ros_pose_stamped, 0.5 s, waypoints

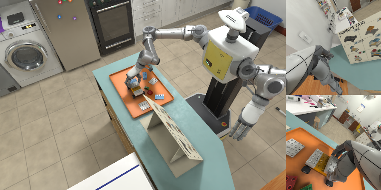R 664 -196 73, 0 1 -100, 100 -4 0, 57, tips 12 13 134, 26 86 135, 7 86 135, -11 46 60. L 422 461 291, 1 0 -100, -91 -42 0, 104, tips 9 10 133, 25 -112 135, 6 -113 135, -11 -113 131. Base. Camera 977 633 1089, -25 -55 -79, -88 47 -5
right_pose: {position: {x: 0.6643, y: -0.1960, z: 0.0730}, orientation: {x: -0.723, y: -0.691, z: -0.003, w: 0.003}}
right_gripper: {position: 0.0570}
right_thumb: {thumb_x: 0.0124, thumb_y: 0.0127, thumb_z: 0.1340}
right_index: {index_x: 0.0262, index_y: 0.0857, index_z: 0.1354}
right_middle: {middle_x: 0.0070, middle_y: 0.0860, middle_z: 0.1349}
right_ring: {ring_x: -0.0108, ring_y: 0.0465, ring_z: 0.0603}
left_pose: {position: {x: 0.4215, y: 0.4609, z: 0.2911}, orientation: {x: 0.843, y: -0.537, z: 0.004, w: 0.001}}
left_gripper: {position: 0.1037}
left_thumb: {thumb_x: 0.0088, thumb_y: 0.0099, thumb_z: 0.1331}
left_index: {index_x: 0.0249, index_y: -0.1125, index_z: 0.1348}
left_middle: {middle_x: 0.0065, middle_y: -0.1126, middle_z: 0.1353}
left_ring: {ring_x: -0.0114, ring_y: -0.1132, ring_z: 0.1313}
base: {forward: 0.0000, left: 0.0000, turn_left: 0.000}

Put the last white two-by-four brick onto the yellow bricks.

right_pose: {position: {x: 0.6649, y: -0.1964, z: 0.0715}, orientation: {x: -0.723, y: -0.691, z: 0.002, w: 0.007}}
right_gripper: {position: 0.0419}
right_thumb: {thumb_x: 0.0164, thumb_y: 0.0576, thumb_z: 0.1219}
right_index: {index_x: 0.0240, index_y: 0.0631, index_z: 0.1313}
right_middle: {middle_x: 0.0059, middle_y: 0.0637, middle_z: 0.1290}
right_ring: {ring_x: -0.0107, ring_y: 0.0466, ring_z: 0.0603}
left_pose: {position: {x: 0.4247, y: 0.4604, z: 0.2898}, orientation: {x: 0.843, y: -0.537, z: 0.003, w: 0.001}}
